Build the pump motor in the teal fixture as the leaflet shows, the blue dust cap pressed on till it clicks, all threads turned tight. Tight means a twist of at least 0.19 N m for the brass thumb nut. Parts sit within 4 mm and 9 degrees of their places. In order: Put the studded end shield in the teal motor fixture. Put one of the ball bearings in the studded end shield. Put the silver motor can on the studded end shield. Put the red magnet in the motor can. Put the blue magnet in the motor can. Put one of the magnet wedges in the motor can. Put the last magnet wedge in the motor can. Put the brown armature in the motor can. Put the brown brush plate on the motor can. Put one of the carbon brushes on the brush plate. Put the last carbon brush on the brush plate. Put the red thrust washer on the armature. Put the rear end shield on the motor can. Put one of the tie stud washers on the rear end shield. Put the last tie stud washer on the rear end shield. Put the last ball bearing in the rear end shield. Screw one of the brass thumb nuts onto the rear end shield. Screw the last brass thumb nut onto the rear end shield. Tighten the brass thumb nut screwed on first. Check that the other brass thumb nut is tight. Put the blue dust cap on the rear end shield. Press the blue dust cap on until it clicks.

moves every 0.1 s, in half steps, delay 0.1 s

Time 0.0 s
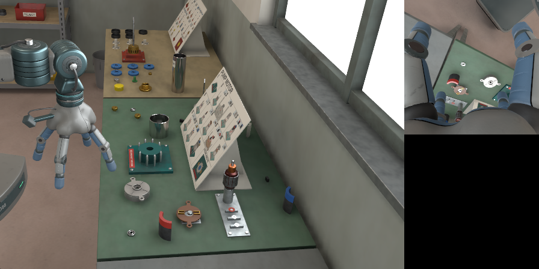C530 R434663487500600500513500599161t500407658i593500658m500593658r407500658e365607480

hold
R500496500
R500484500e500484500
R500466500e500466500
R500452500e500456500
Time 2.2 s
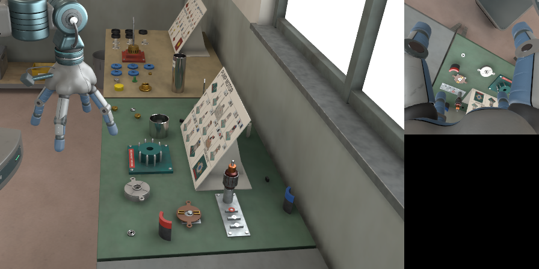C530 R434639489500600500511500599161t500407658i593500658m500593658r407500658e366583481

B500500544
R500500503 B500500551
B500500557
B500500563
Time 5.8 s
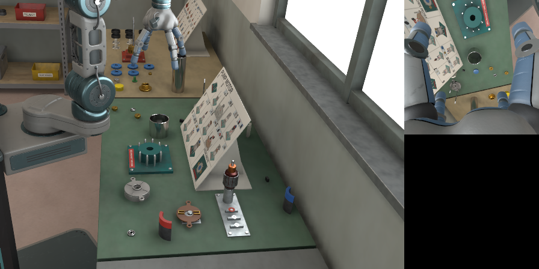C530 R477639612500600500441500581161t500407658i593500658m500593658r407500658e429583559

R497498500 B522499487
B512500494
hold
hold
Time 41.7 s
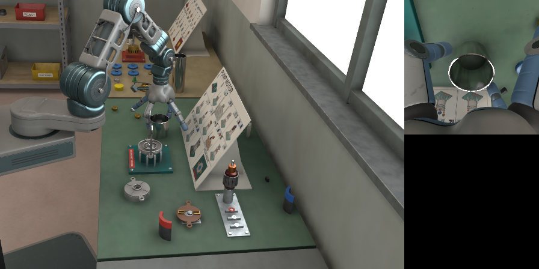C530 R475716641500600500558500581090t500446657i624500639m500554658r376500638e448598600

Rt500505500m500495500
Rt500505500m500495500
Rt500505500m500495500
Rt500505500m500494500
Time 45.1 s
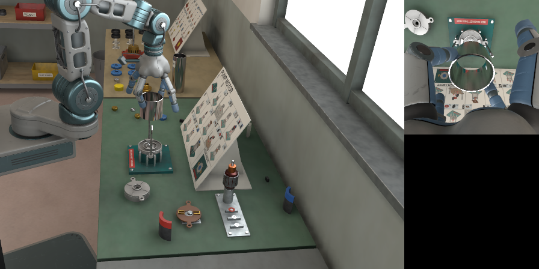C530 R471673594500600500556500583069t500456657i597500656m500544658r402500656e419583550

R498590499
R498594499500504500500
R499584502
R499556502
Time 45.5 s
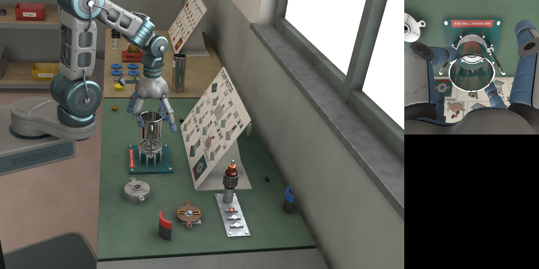C530 R471692594500600500558500581069t500456657i597500656m500544658r402500656e426583555

R500524500
hold
hold
hold
hold
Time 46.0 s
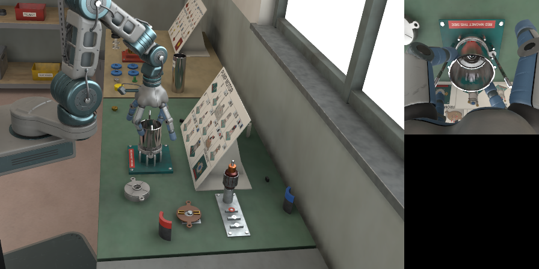C530 R471697594500600500558500581069t500456657i597500656m500544658r402500656e430584559

R500510500
R502522501
R502524501
R500518500
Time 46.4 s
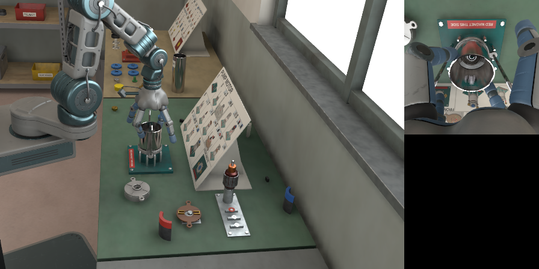C530 R471700594500600500558500581069t500456657i597500656m500544658r402500656e431584560

R498510499
hold
R500500500
hold
R500502500t500516496m500475492
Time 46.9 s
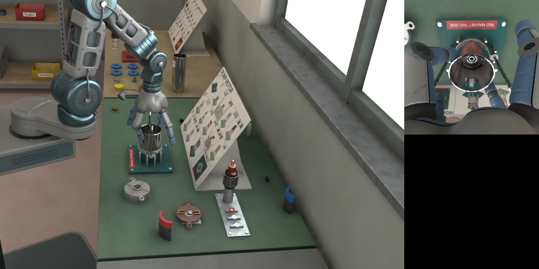C530 R471702594500600500559500581069t500456657i597500656m500544658r402500656e433585561

Rt500505499m500491498
Rt500499500m500501500
Rt500497500m500503500
Rt500495500m500505500
Rt500490500i512500494m500511499r487500493
Rt500492501i518500490m500509500r483500490
Rt500496501i515500491m500505500r483500490
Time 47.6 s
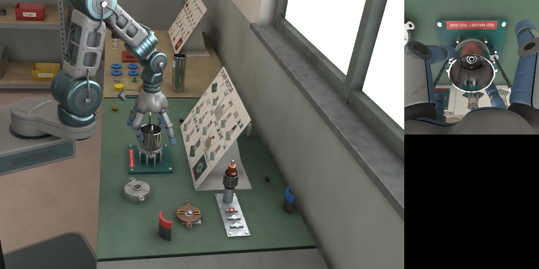C530 R471702594500600500558500581081t500450657i599500655m500550658r400500655e433585562

Ri514500490r487500491
Ri512500491r489500491
R500496500i509500493
R500488500i506500495r495500495
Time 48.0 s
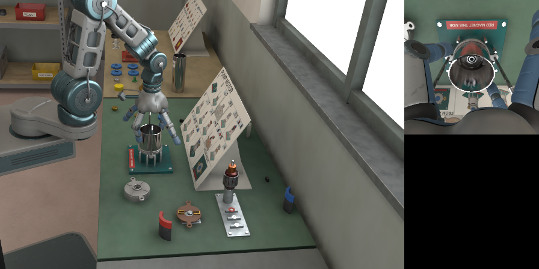C530 R471702594500600500558500581090t500445658i618500643m500555658r382500643e433585562

R500476500r497500497
R500460500
R500450500i501500499
R500466500
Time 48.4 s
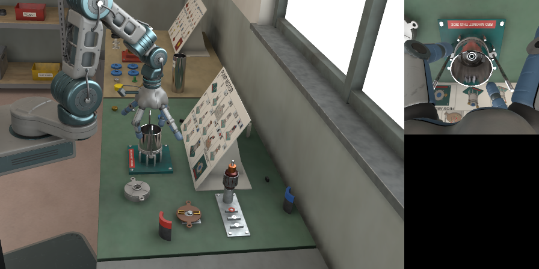C530 R471699594500600500558500581090t500445658i623500639m500555658r377500639e430584559

R502488501
hold
R500500500
R498496499t500506500m500494500
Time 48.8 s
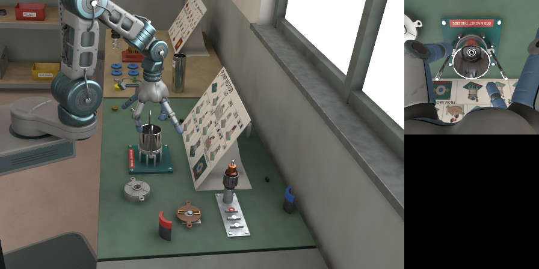C530 R471693594500600500558500581090t500445658i624500638m500555658r376500638e428583557

R499474494t500512500m500488500
R500452487500502500500t500512500m500488500
R500446469500506500500t500513500m500488500
R499454453500510500500t500513500m500487500
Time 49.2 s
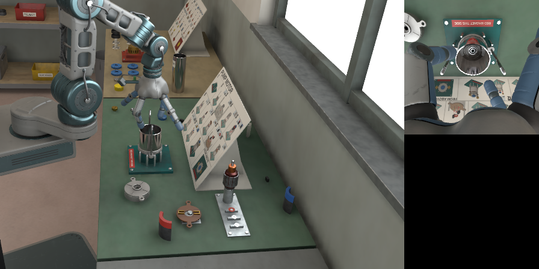C530 R471688593500600500559500581072t500455658i624500638m500546658r376500638e424583554

R503466430499512502500t500513500m500487500
R507478413499514502500t500513500m500487500
R512492399500514500500t500512500m500487500
R516504395500514500500t500506500m500489500
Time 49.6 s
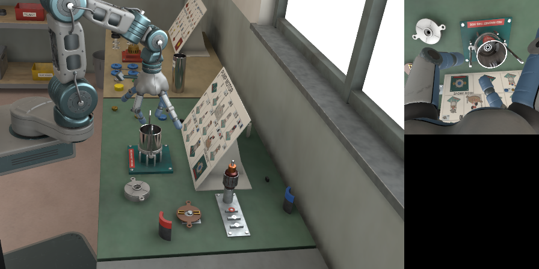C530 R471680581500600500564500576045t500469658i624500638m500533658r376500638e416583545

R519512394499512502500t500505500m500494500
R523518395499510502500t500504498m500495498
R525522397498510499500t500510496i496500504m500488494r502500502
R523522395498510499500t500501500i501500500m500499500r500500499
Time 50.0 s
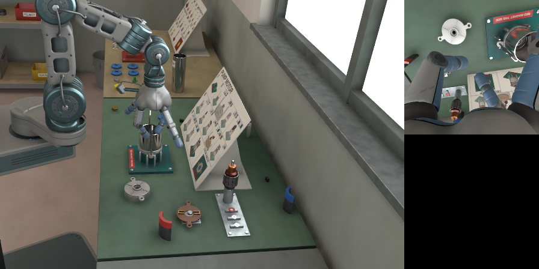C530 R476682556499600501572500569024t500479658i624500638m500522658r376500638e414583541

R523522395498510499500t500498501
R525522397498510499500i502500498r499500499e529508467
R525520397498510499500
R523518395498510499500
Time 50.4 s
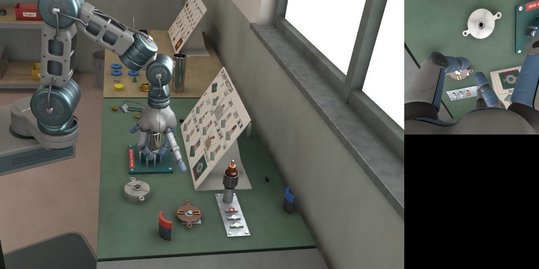C530 R481687534499600500577500564020t500480657i624500638m500520657r376500638e420584536

R525518397498510499500
R524522398498510499500
R520532406498508499500
R517544419498508499500
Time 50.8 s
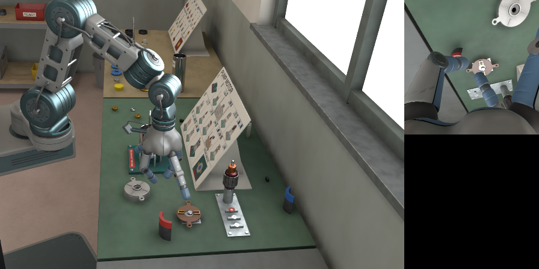C530 R486691511499600500581500558022t500480657i624500638m500520657r376500638e428587527

R512554448
R507556475
R502536494
hold
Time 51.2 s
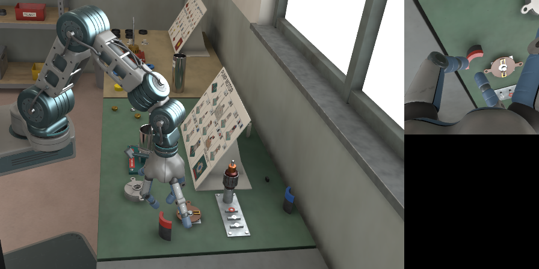C530 R488702499499600500583500555022t500480657i624500638m500520657r376500638e436592520

hold
hold
R501520498500498500500
R503540497500496500500
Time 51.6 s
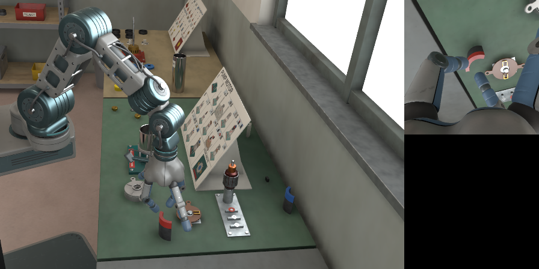C530 R488703499500600500583500555022t500480657i624500638m500520657r376500638e437592520

R501546498
R500538500
R500528500
R500522500
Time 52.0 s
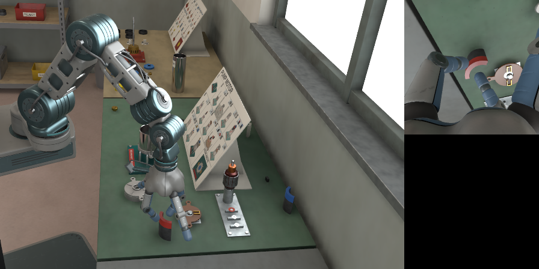C530 R489712498500600500582500557022t500480657i624500638m500520657r376500638e441596518

hold
hold
R500500500
hold
